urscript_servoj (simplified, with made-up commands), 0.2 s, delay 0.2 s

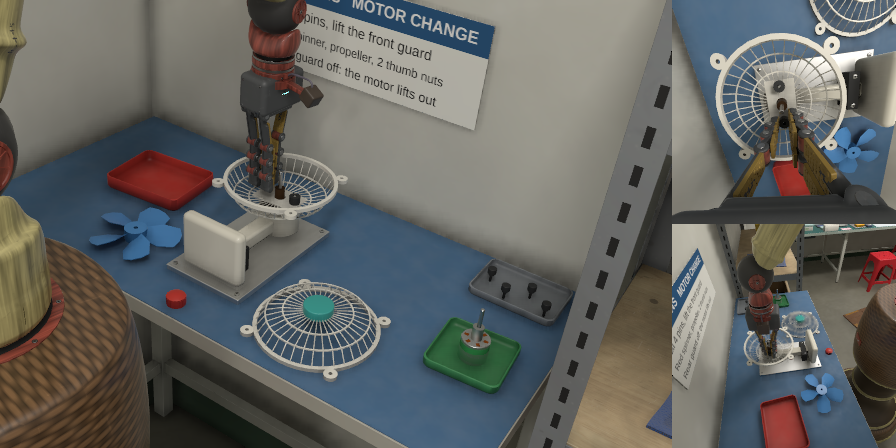R joints -15 20 34 90 0 36 -82, 574 147 902, 0 0 -100, -99 -11 0, 14. Torso joints 248. Base. Camera -216 -705 1565, 63 56 -54, 70 -71 9
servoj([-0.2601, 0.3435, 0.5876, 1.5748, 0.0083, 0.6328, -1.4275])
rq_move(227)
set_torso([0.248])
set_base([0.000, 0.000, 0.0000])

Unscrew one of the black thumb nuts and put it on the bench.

servoj([-0.2609, 0.3002, 0.5675, 1.5923, 0.0074, 0.6788, -1.4236])
rq_move(254)
set_base([0.000, 0.000, 0.0004])
